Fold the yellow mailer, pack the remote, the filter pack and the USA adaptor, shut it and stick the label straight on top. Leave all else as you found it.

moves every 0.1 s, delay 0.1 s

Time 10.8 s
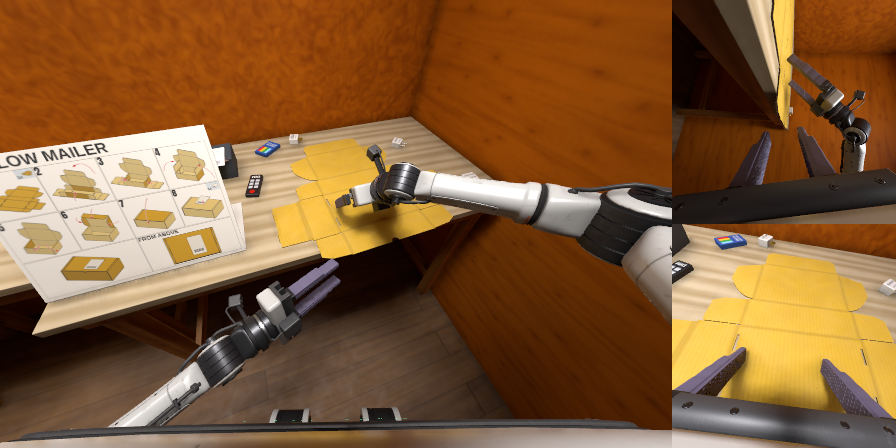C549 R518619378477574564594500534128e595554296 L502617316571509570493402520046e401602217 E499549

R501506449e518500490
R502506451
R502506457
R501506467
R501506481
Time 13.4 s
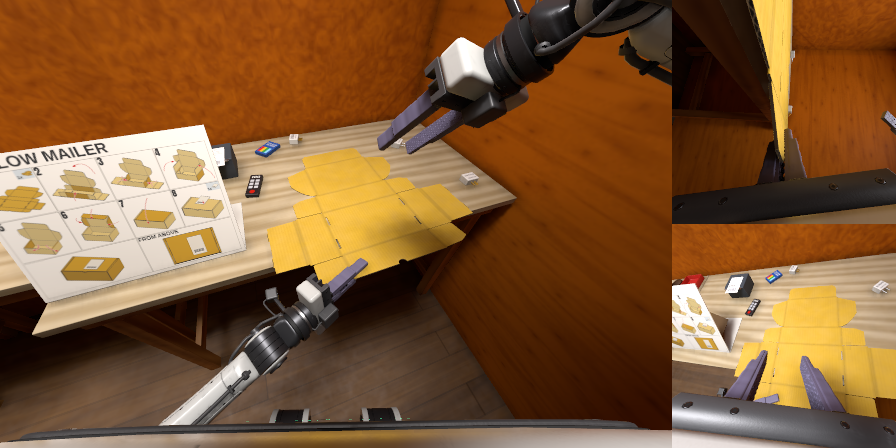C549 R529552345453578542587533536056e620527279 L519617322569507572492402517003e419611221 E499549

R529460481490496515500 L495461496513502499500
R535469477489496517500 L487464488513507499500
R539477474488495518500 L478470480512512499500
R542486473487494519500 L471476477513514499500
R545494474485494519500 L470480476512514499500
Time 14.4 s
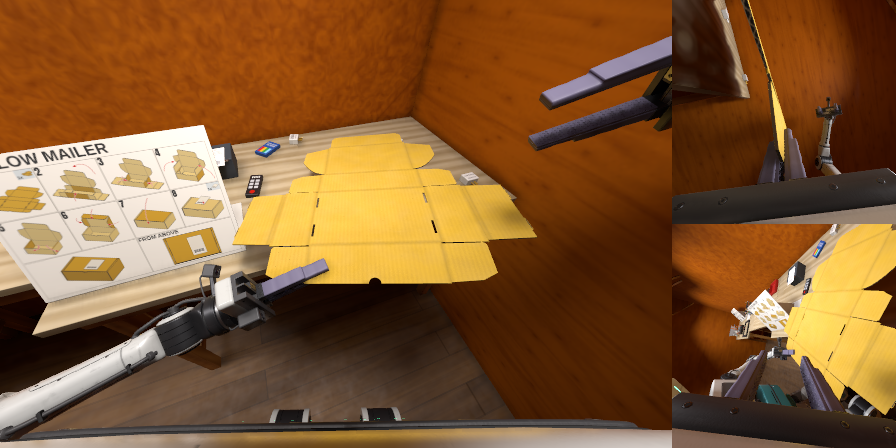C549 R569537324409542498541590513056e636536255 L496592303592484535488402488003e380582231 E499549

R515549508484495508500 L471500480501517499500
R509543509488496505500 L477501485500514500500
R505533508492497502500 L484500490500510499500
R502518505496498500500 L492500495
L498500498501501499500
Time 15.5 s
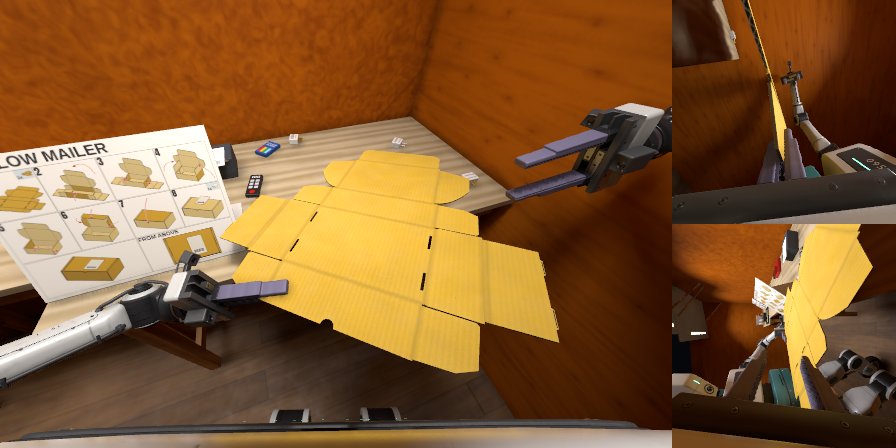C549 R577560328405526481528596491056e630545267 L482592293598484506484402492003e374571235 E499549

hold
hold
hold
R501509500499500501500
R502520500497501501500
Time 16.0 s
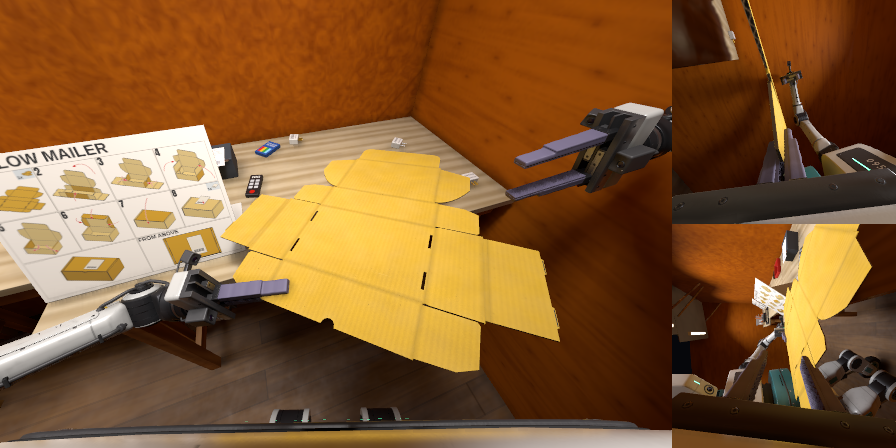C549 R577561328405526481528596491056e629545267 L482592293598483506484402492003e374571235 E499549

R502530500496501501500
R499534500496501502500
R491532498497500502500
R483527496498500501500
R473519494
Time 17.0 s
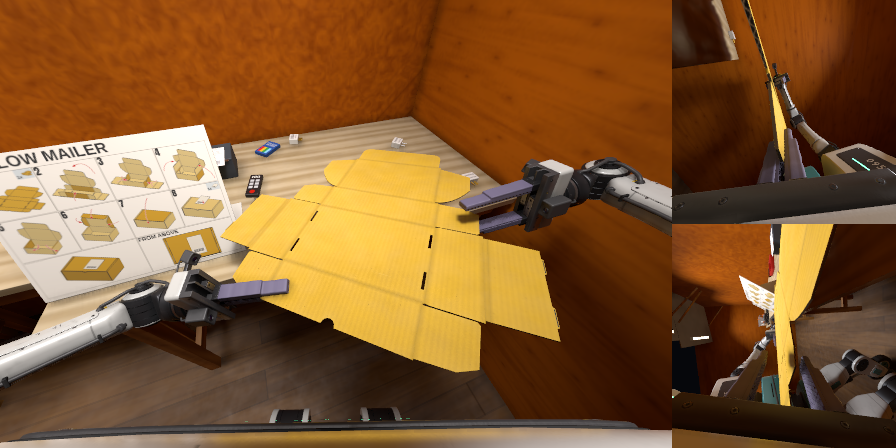C549 R562582325404522480525596484056e629553265 L482591293598483506484402492003e374571235 E499549

hold
R501500500500501500460
R501500500500501500460
R500500500500500500460
R500500500500500500460
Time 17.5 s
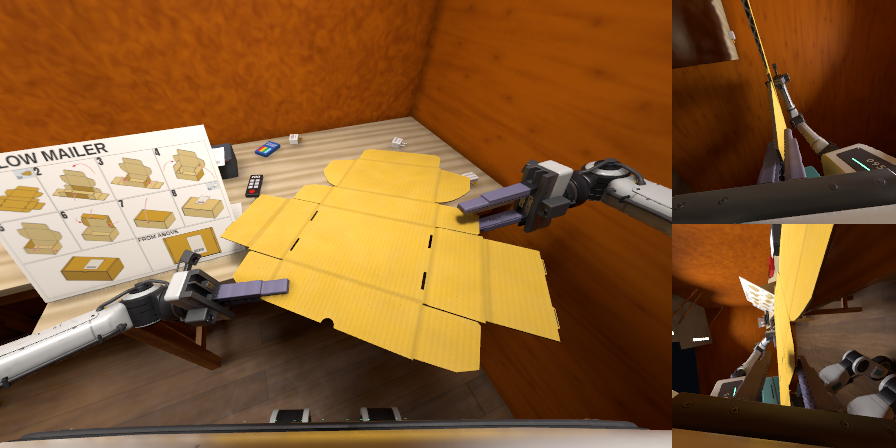C549 R562582325404522481525596484034e630553264 L482591293598483506484402492003e374571235 E499549

R500500500500500500477
hold
hold
hold
R500500501500499499500 L501499501
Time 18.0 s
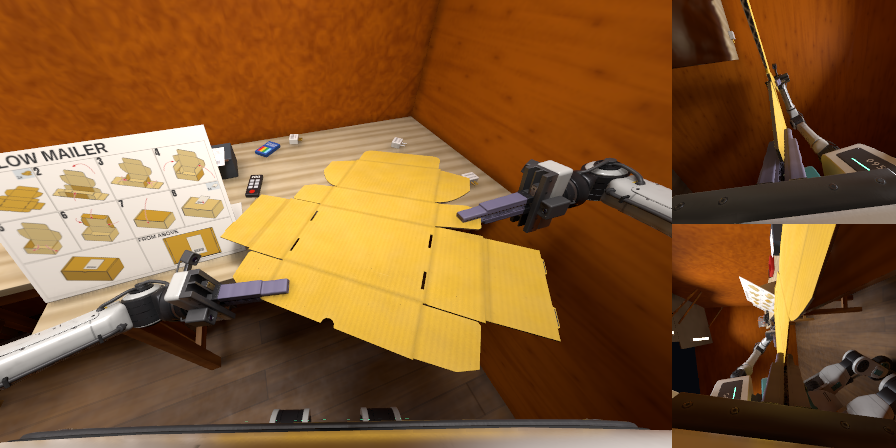C549 R562582325404522481525596484003e630553264 L482591293598483506484402492003e374571235 E499549

R500499507501497496500 L503498502497498501500
R501498513503495493500 L506496502492497503500
R501498519506493489500 L508496504488496505500
R501498523507492486500 L511496506485495506500
R500499524508492485500 L512496507483495506500
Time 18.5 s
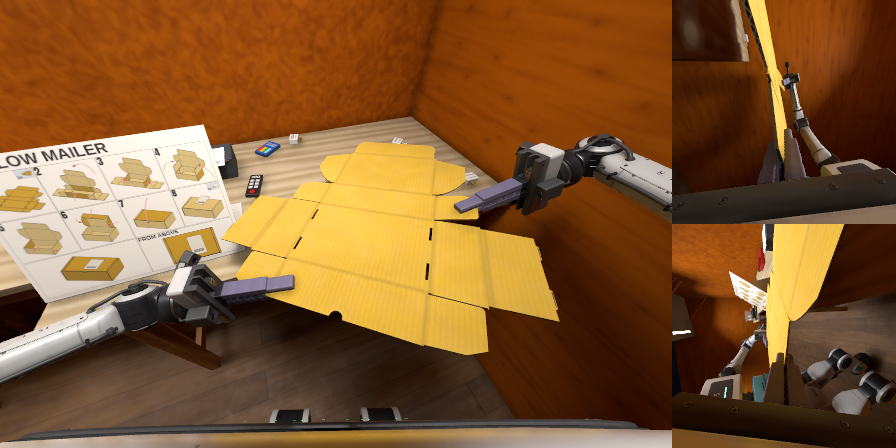C549 R562581331410534475537592492002e625551272 L485590295599490513489401505003e372568235 E499549

R499500524509493485500 L512496508483495506500
R498501524510494485500 L513497508483495506500
R498501524511494486500 L514498508483494505500
R497502523512494487500 L514499509482494504500
R497502523512495487500 L514500511482495504500
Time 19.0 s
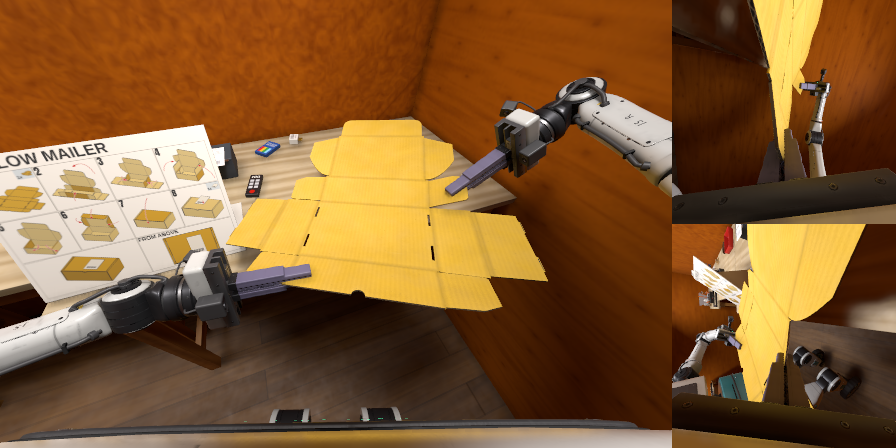C549 R562581344426561472561579513002e612543287 L492588299597506525497406535003e370562237 E499549

R497503523512496488500 L515500511481495503500
R496503523513496489500 L515500512481494503500
R495504523513496490500 L515501512481494502500
R495505522514497491500 L515502513482494501500
R495506522514497491500 L516502514482494501500
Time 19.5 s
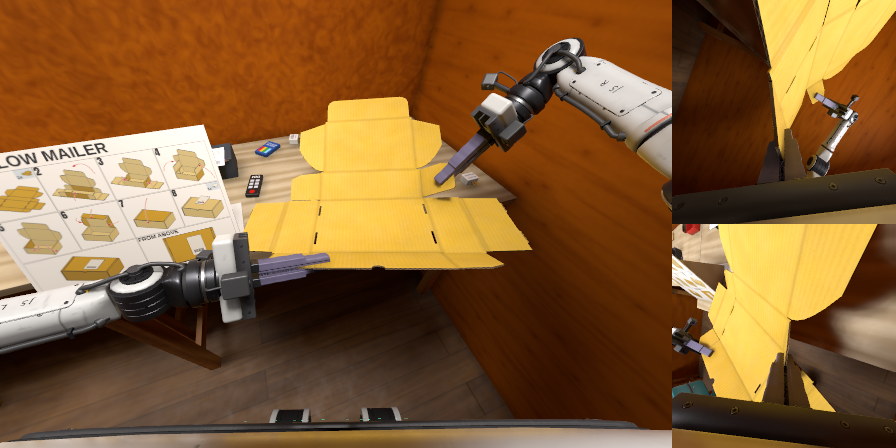C549 R560583356444581482574558533002e604536294 L499588305592520532495423564003e372556249 E499549

R495506522514498492500 L516503515481494500500
R494507522514498493500 L515504516481493500500
R493508521515498494500 L514505516482493499500
R494508521515498495500 L514505517482493498500
R494509521514499496500 L515505518482493498500
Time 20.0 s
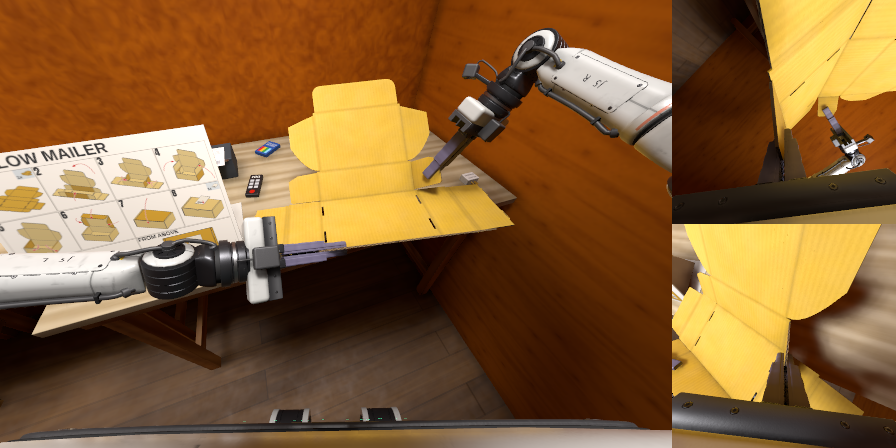C549 R558587367459591502580535548002e603534294 L506590314588531536484448584003e378547266 E499549

R494510521514500497500 L515506518483492497500
R494511520515500497500 L514506519483492496500
R493511520515500498500 L513506519483492496500
R493512521514500500500 L513507520483492495500
R494513521514500501500 L513508520484491495500
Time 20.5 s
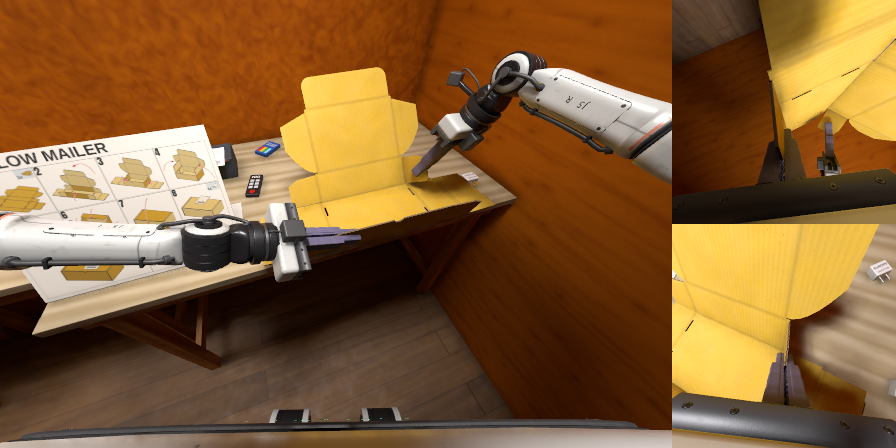C549 R555593379466590526582515555002e606536292 L513594324584539538469478592003e387544278 E499549

R493513520514500501500 L512508521484491494500
R493513520514501502500e505508497 L511509521485491493500
R492514520513501503500e504510496 L511510522486491493500
R493515521513499505500 L512510521488490494500
R494517522513496507500 L513511520491489495500
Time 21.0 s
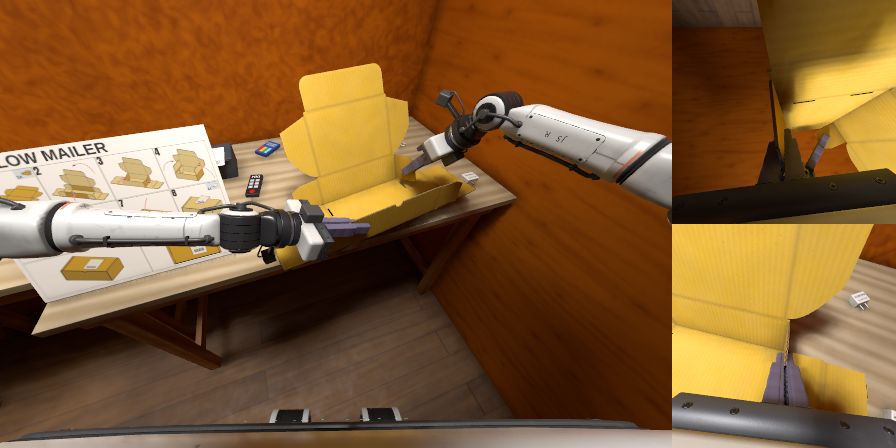C549 R552600390466581548583502556002e608541290 L520599335582542540453508588003e396547285 E499549

R495518521513493509500 L513512518497490498500
R496520519513491511500 L512512515502491501500
R499523510514493512500 L508513509505494502500
R501525502515496512500 L504515503506498501500
R502521498513498510500 L501512500505500501500
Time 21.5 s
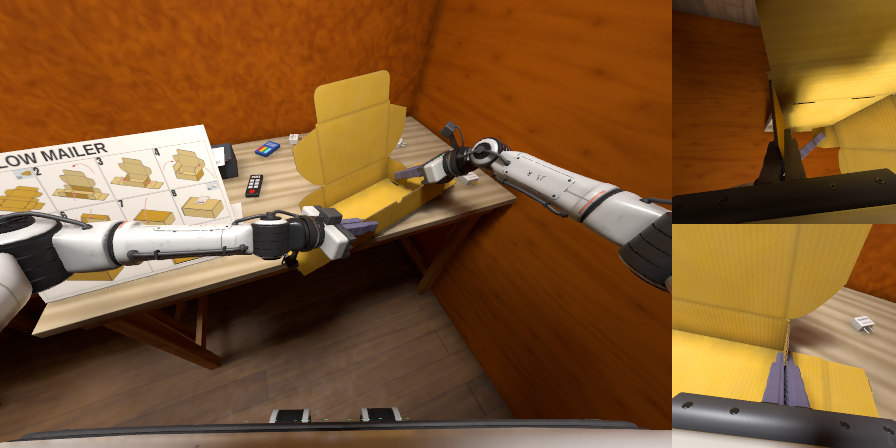C549 R550611399447560560575500566002e607557288 L525606342575543551441509580003e404560287 E499549

R502516498509498507500 L501509499503500502540
R502510498 L502504499502500500540
R501509499502499501500 L501501498501500498540
R501509499 L496499497500499499540
L489499496499498500540e490496496
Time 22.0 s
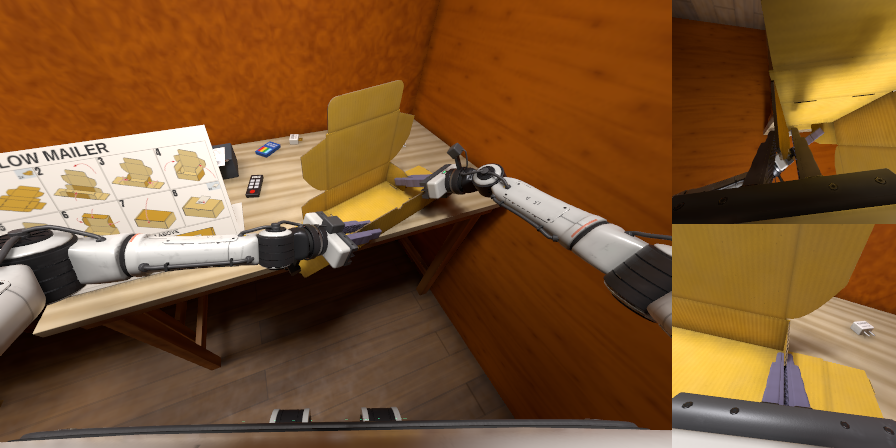C549 R551615399441550564574500568002e607567284 L525610342573543553440504580036e406565287 E499549

L479499493499497501540
L471498491499496502540
L468498491500495502540
L468500492500495503525
L467503493499495503500
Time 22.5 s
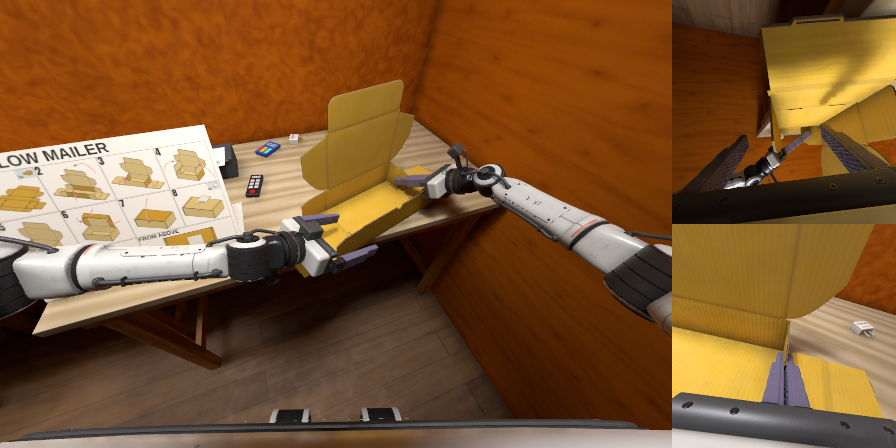C549 R551615399441550564574500568002e607567284 L512608337568545558434502575128e396563281 E499549

L468505495499494503500
L472507498499494502500
L478508501500496502500e488497488
L487506501500498501500
R501509499501500501500
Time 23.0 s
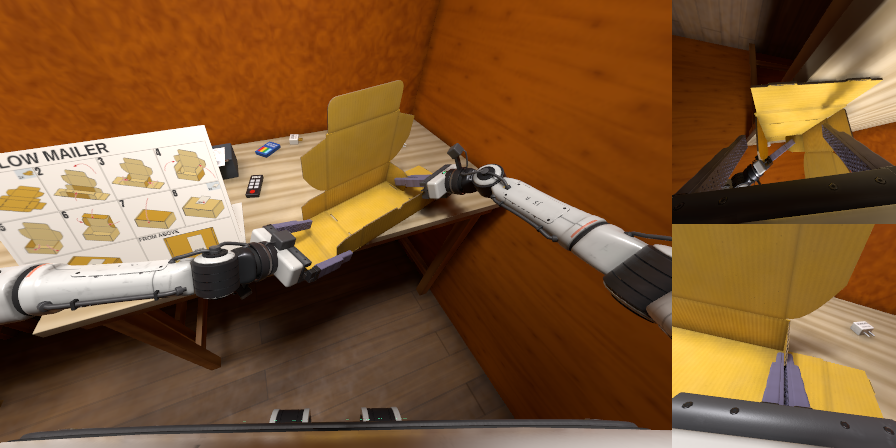C549 R551615399441549564574500568002e607567284 L497611335560548564428500569128e386562272 E499549

hold
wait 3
L501501502
hold
hold
L500501501
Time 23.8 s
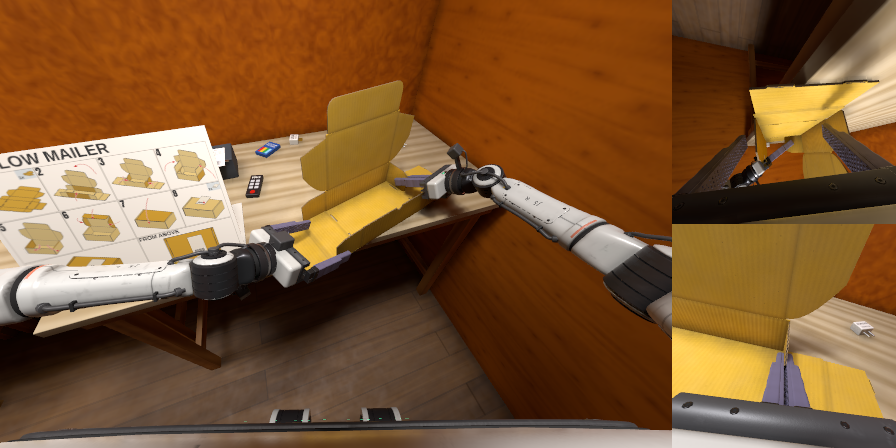C549 R551615399442549564574500567002e607567284 L496612336560548564427500569128e386562271 E499549

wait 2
Le501505498
Le500514492
Le500521487
Le501523486
Le503524485
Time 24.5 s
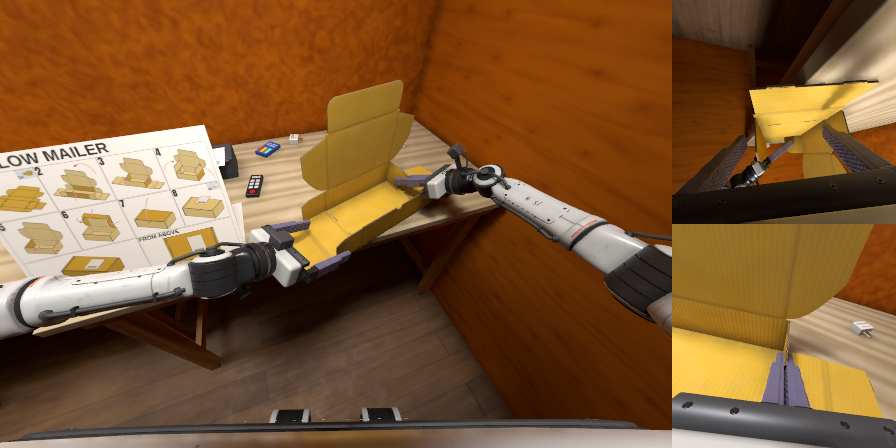C549 R551615399442549564574500567002e607567284 L496611336560548563427500569128e386567268 E499549

Le504524485
L501501501e506524485
Le508524484
Le509525483
Le510525483
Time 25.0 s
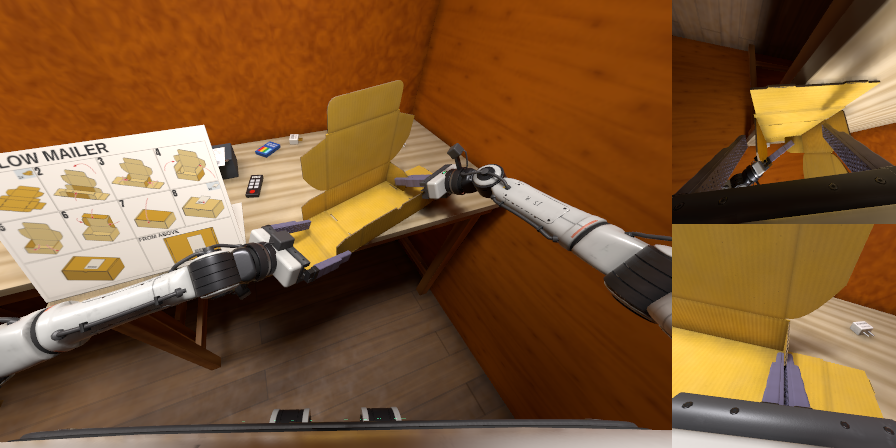C549 R551615399442549565574499567002e607567284 L496611336560548563428500569128e388579260 E499549

Le512524483
hold
hold
hold
hold
L500501501
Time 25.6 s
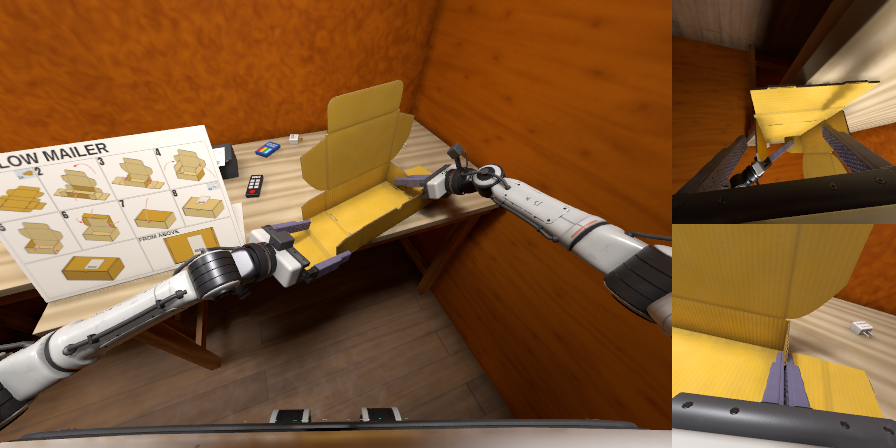C549 R551615399442549565574500567002e607567284 L496611336560548564427500569128e392588254 E499549

L498501502500499501500
L490501511
L483500521499497500500
L482500526499493500500
L485501525500488500500
L490501524500485500500
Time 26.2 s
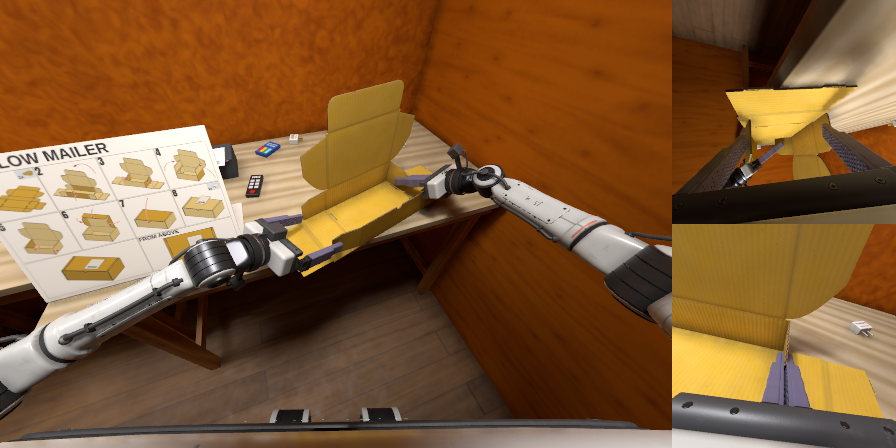C549 R551615399442549565575500567002e607567284 L490611342557549566424500565128e391586255 E499549

L495501524500485500500
L500500523500489500500
L504502519500496501460
L508501516500506501460
L510501512500514500460
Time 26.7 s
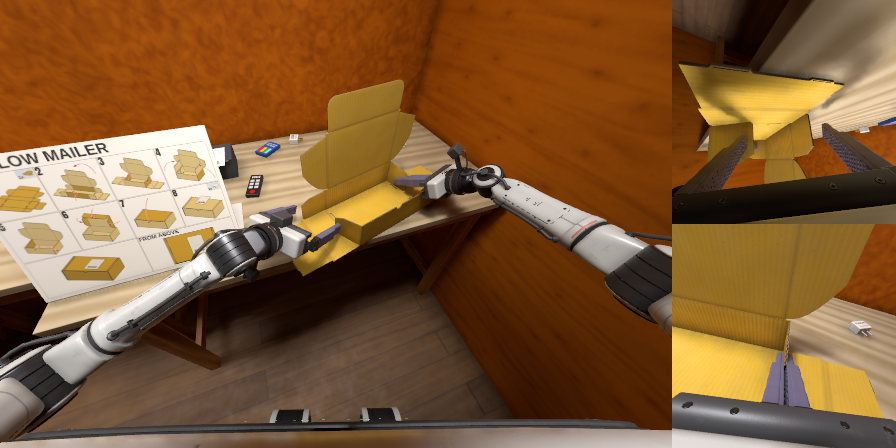C549 R551615399442549565575499567002e607567284 L488612354542549576413500548128e401593258 E499549

L511501503500518500460
L512501492500518500463
R499508498499498499500 L516500486500517500500
R499507499497499498500 L520500484500516499500
L522500491500512499500
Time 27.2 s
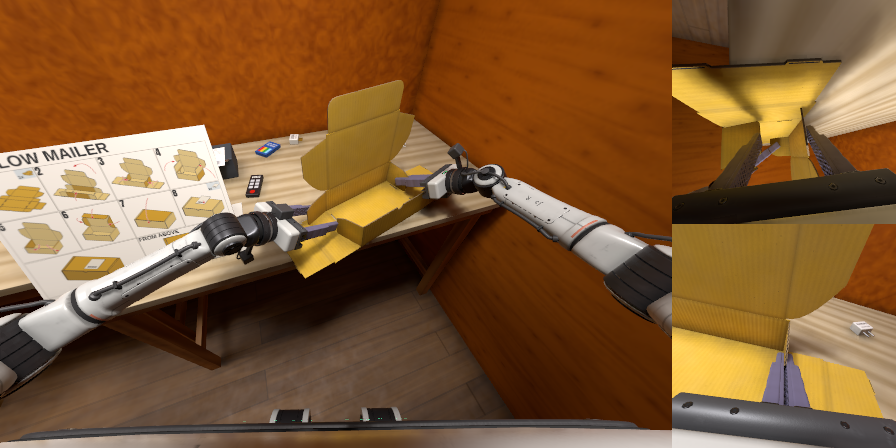C549 R551615399441549564573499568002e607567284 L495612354563549561431499572065e394582265 E499549

L525500498499507500500
L530501509
L531501518500501500540
L530500521500501500540
R496507497498500499500 L530499519500501500540
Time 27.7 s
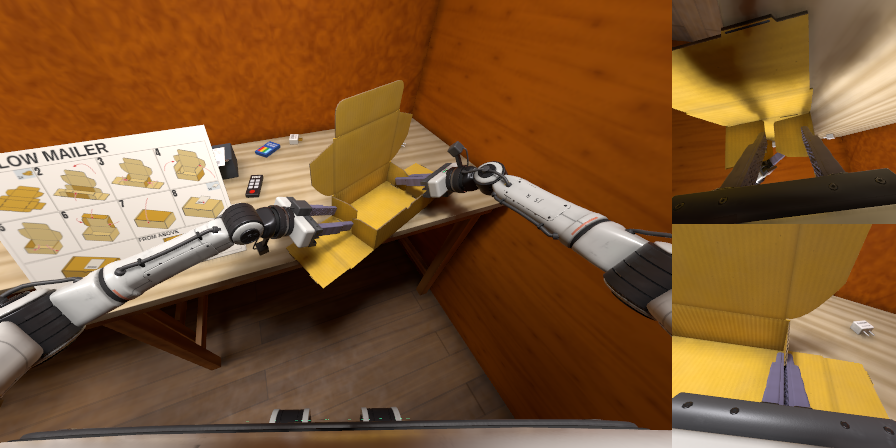C549 R552615399442551564574500568002e607566284 L507612355569549553439500580060e401581273 E499549

L521500513500500500540
L508500507500500500483
L495495497
L483489488499501501460
L470483480498500503490
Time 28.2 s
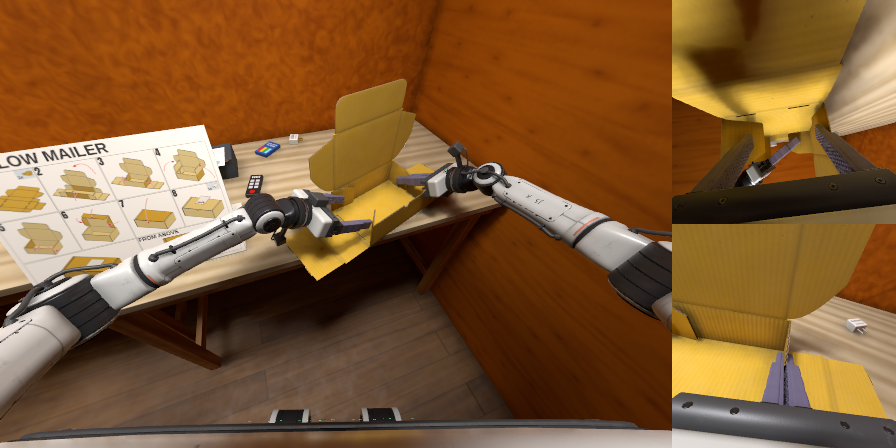C549 R552615400444551565576500565003e607566284 L514611359570549552440500580105e408581278 E499549

L462481475499500505490
L461484471503505507460
R499507498 L462488469508509509460
L463492468511512510460
L464494467512513512460
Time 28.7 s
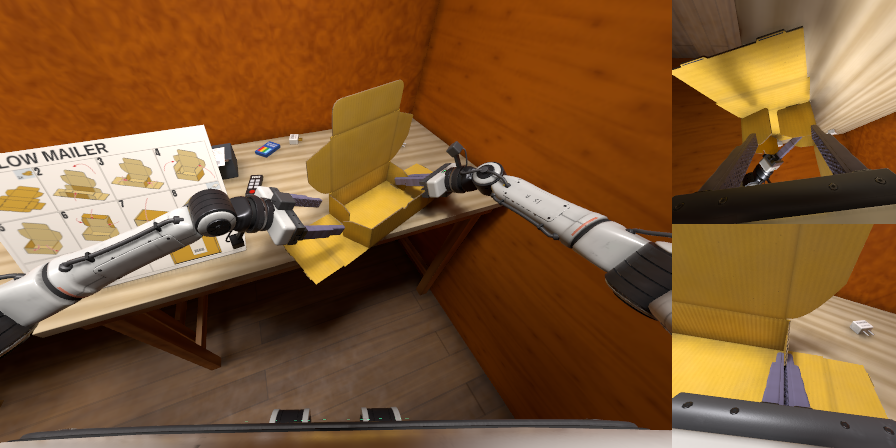C549 R551615399442551564574500567002e607566284 L496602345568554550446490584081e389572268 E499549

L464497468513514513460
L466501468514515513460
L470507470514515513460
L474511473514515514475
L480515478514516514500
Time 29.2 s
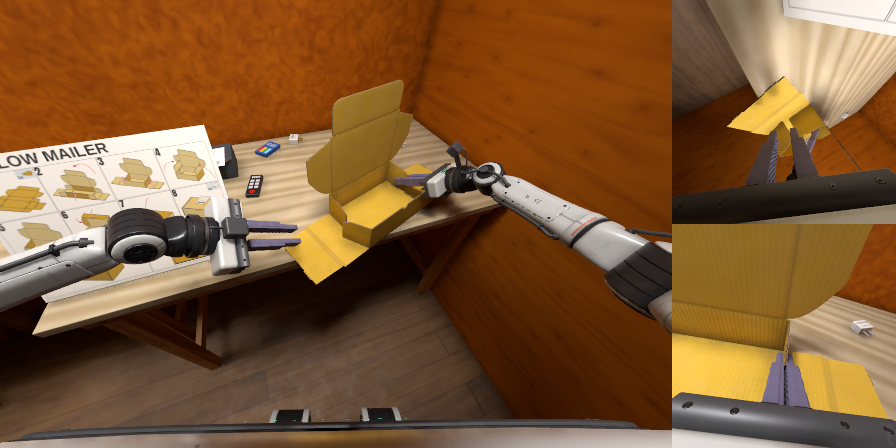C549 R551615399442551564574500567002e607566284 L478601328567558547474459588014e373558251 E499549

L485517483514516513500
L490518487514515513500
L493516490515515514500
R500507498496499502500 L496514494515515514500
R501506499493499506500 L499513497514515513500
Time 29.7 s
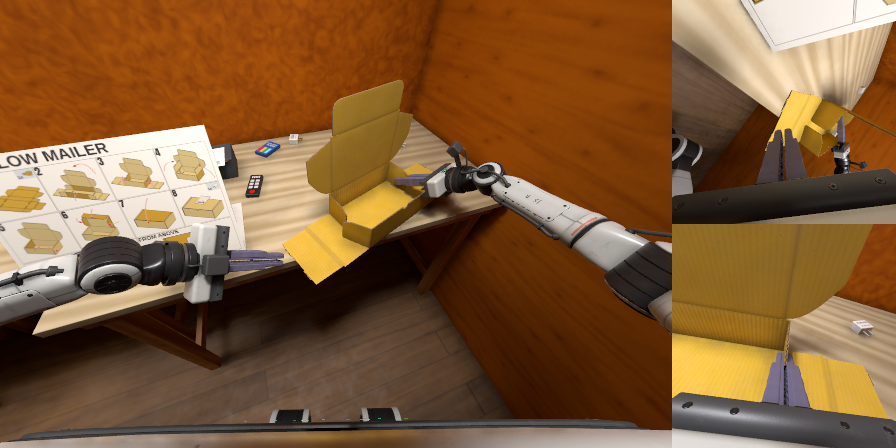C549 R551615399442551564574500567002e607566284 L470610318564562544512435575004e369553243 E499549

R502505500490499510500 L501513499514515513500
R502505500488500514500 L502512501514514513500
R501504500488500515500 L503511502513513512500
R501505500489500514500 L506508504511512510500
R501507500490500512500 L516505512508507504500
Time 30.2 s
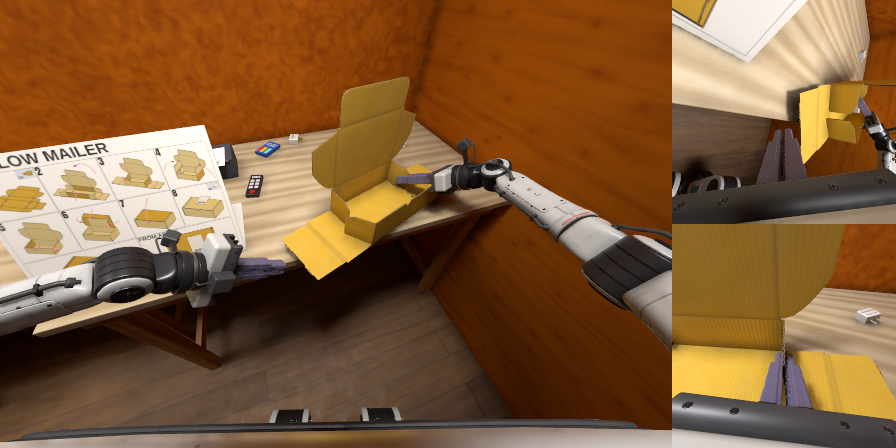C549 R552614400433548557572522566006e601567288 L471616318561566544547425548004e370555245 E499549

R500509499492499510500 L525503520506502498500
L530501523505500494500
L530500523504499493500
L529500523504499494500
L528500522504500494500
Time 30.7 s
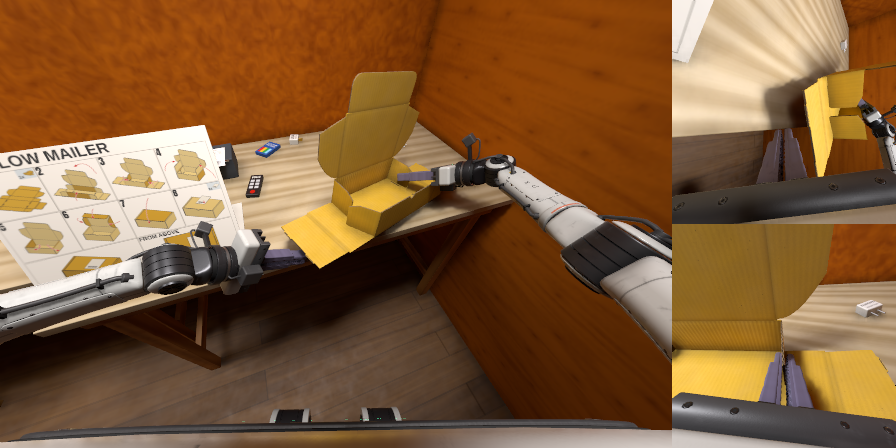C549 R553613401430547554570533564007e596565293 L483617327565559548547419535004e377565255 E499549

L525499519503500495500
R499511495498499503500 L521498516503500497500
R498512495502499498500 L515495513501500499500
R497512494506499493500 L510492509498500502500
R496511494508499488500 L508490506496499505500
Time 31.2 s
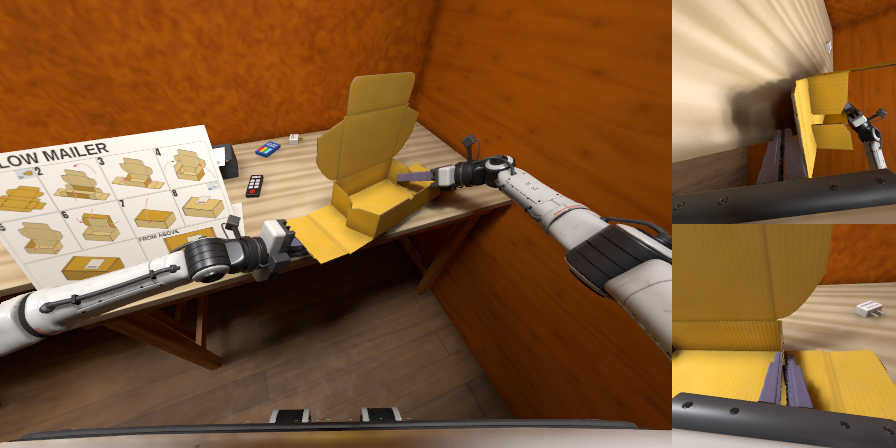C549 R552613401431547555571529564007e598566291 L495616336569551551541414530004e385573262 E499549

R495511494509500485500 L507488505495500507500e509488521
R496513495509501484500 L507489503494501509500e511484525
R496514496508501485500 L505490502493501510500
R496513497505502489500 L506491500495501506500
L507493500499501502500
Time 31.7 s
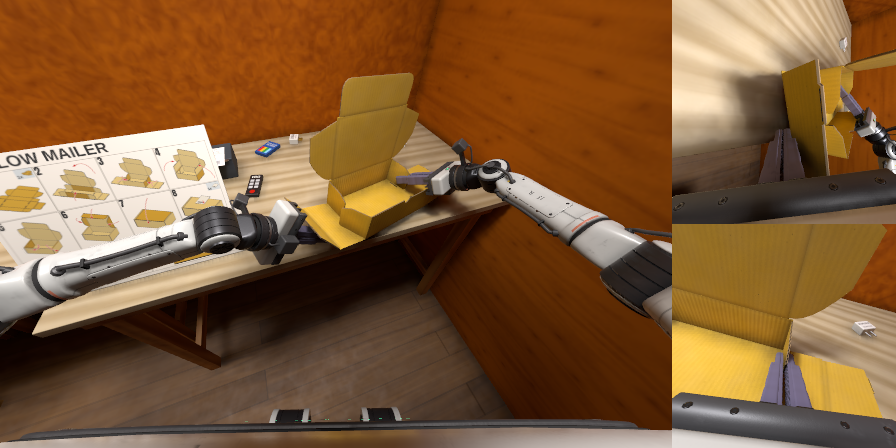C549 R552613399439550561572501570006e607566285 L496612338560566545552425540001e389567272 E499549

hold
hold
R497512501499505496500 L501501497504501495500
R497512501498505497500 L496507493506501492500
R498512502498504498500 L488510486505501493500
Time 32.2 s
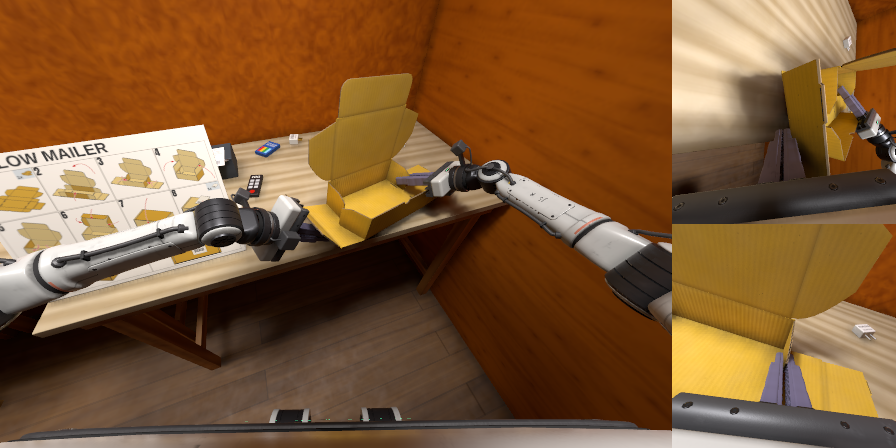C549 R551613398439550562571499570005e607566284 L496612338560565546552424540003e389567272 E499549

L481509483504500495500
R501509500499501498500 L472507479501500499500
L465503475499500503500
L462501472497500505500
L464500473495499504500
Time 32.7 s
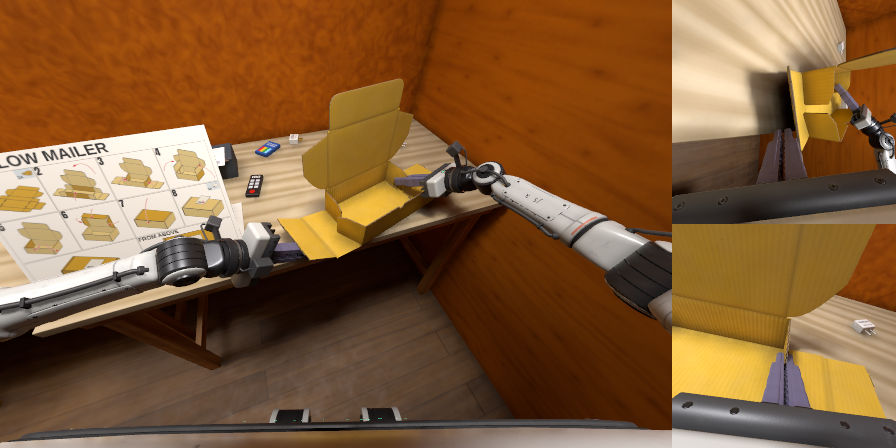C549 R550615399442551563574500567002e607566285 L484616328564560549548420536004e378565256 E499549

L474496481490495498500
L485492490486490491500
L492490496484486487500
L495489498484486486500
L498489501484486487500
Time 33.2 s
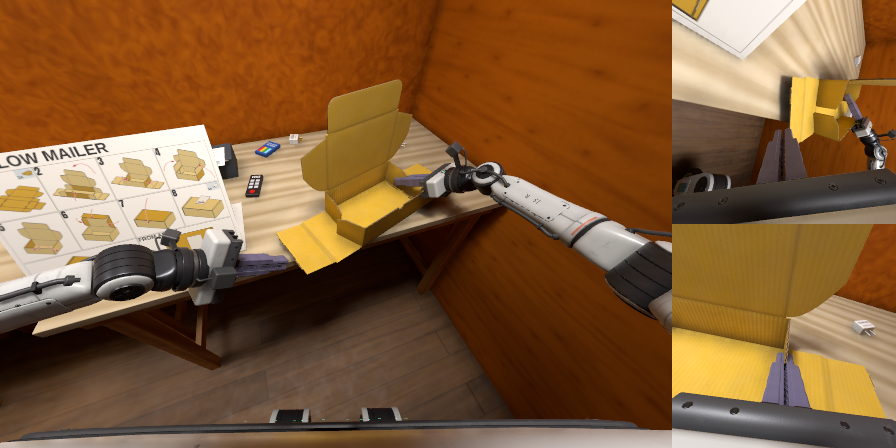C549 R550615399442551563574500568002e607566284 L472612319563563545534425557004e370554245 E499549

L500489504484486487540
L503489506485486486540
L506488509486486486540
L510488512485486486540
L512489516485486486540
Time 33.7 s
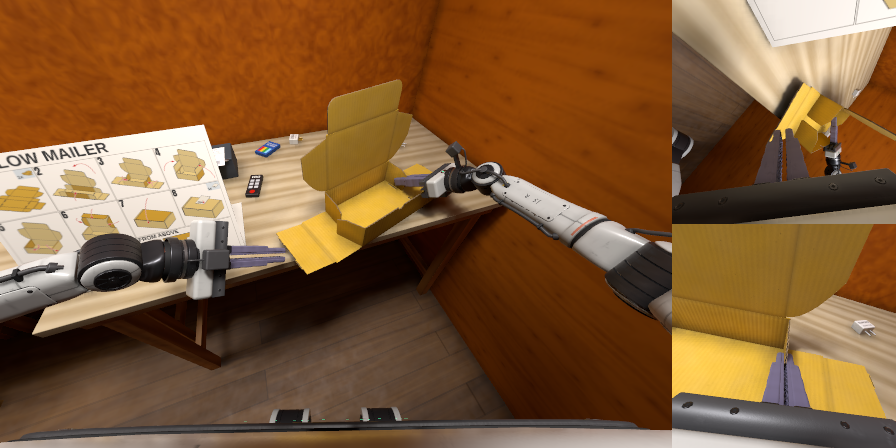C549 R550615399442551563574500568002e607566284 L472606321567559545498441580018e369553244 E499549

L515492519486486486520
L518495521486486486500
L522500524485485486500
L526505527486485486500
L529512529486486487500
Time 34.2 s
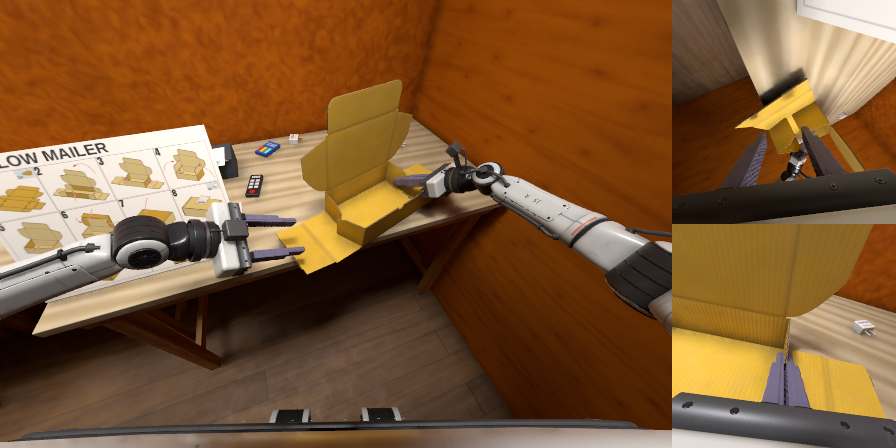C549 R550615399442551563574500568002e607566284 L481602331570553548462470588060e375562253 E499549

L530516530487487488500
L526516526490489490500
L520514519493492493500
L511509510496495496500
L503503504
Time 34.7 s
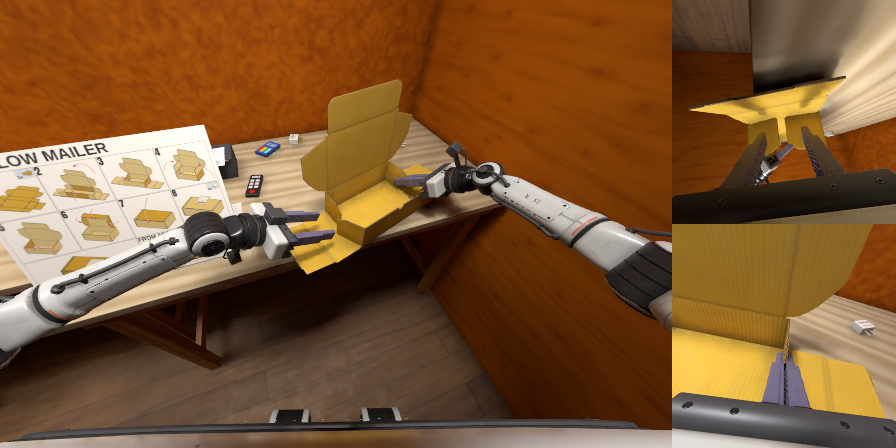C549 R550615399442551563574500568002e607566284 L495609345570549552441498581060e389577264 E499549

L500500501
hold
hold
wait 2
L499500500
hold
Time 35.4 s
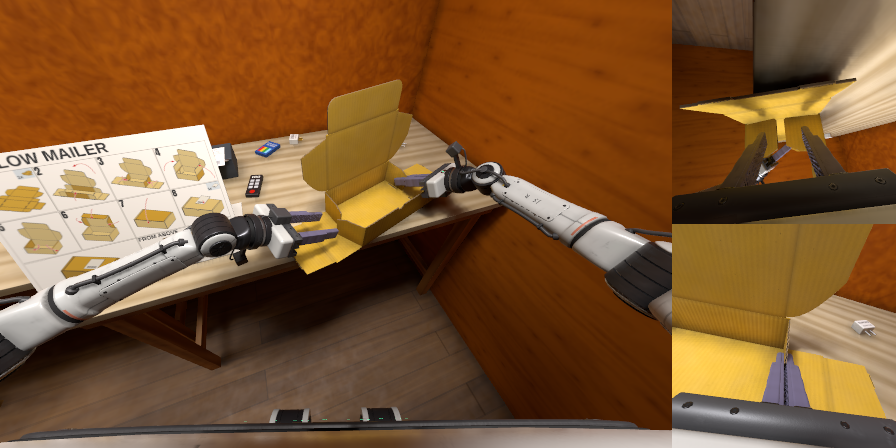C549 R550615399442551563574500568002e607566284 L496610346570549553439500580060e390578264 E499549

L500500500
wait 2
L514503508498499502500
L527506516497498504510
L532505521498498504500
L530502522499499502540
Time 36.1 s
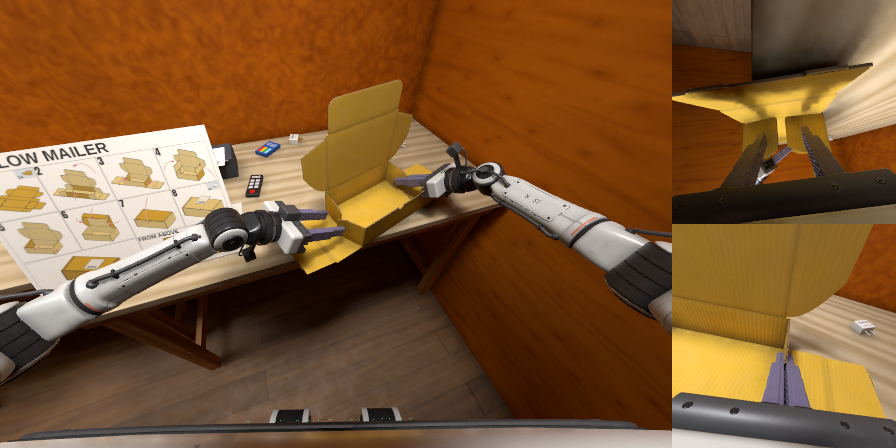C549 R550615399442551563574500568002e607566284 L502611349568552553439500579060e396581269 E499549

L528500522499500500540e528499522
L526500521500500500540e526498519
L520500515500500500540e520499513
L513500509500500500522
L506501505
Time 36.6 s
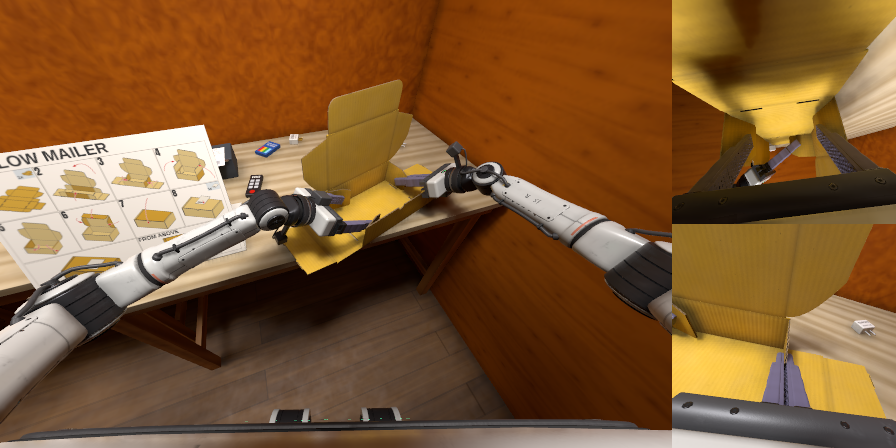C549 R551615399442551563574500568002e607566284 L516611360566554552438500579116e411581280 E499549

hold
L500501501
hold
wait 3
L498500499500500500490
L489495493500500500490
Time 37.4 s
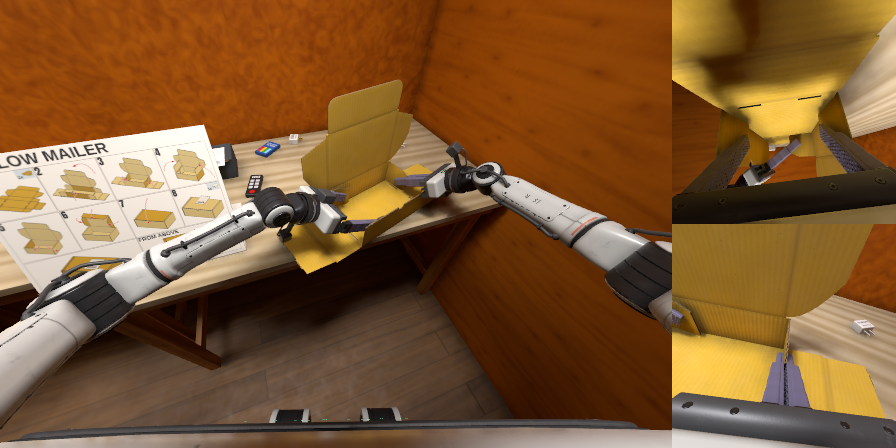C549 R551615399442551564574500567002e607566284 L517611361566553552438500579119e413581281 E499549

L479489486500500500490
L471484479500500500460
L467483474500500500460
L468485474499500500460
L473488478498500501460
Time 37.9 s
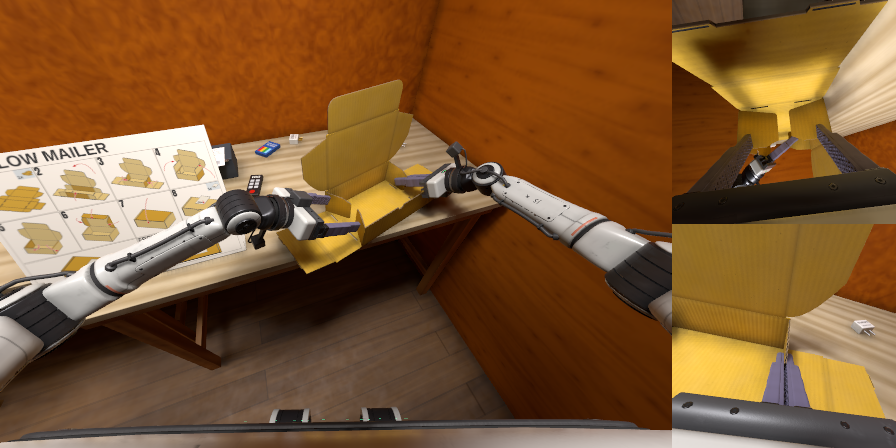C549 R551615399442551564574500567002e607566284 L504604351566553553438500578108e400579274 E499549

L485494486499500501460
L496499495500500500464
hold
hold
hold
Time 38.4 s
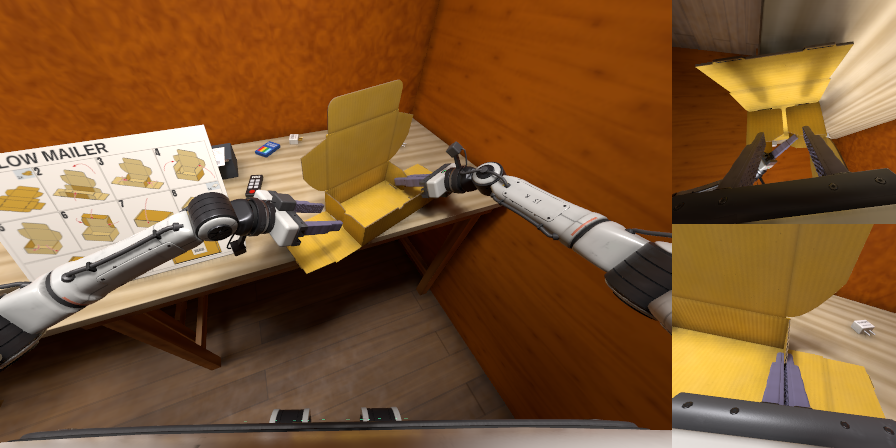C549 R551615399442551564574500567002e607566284 L498602345566554552438500578053e392576268 E499549

L500500501
hold
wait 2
L484497486506507506467
L468493472512514512500
L463494467515516515500
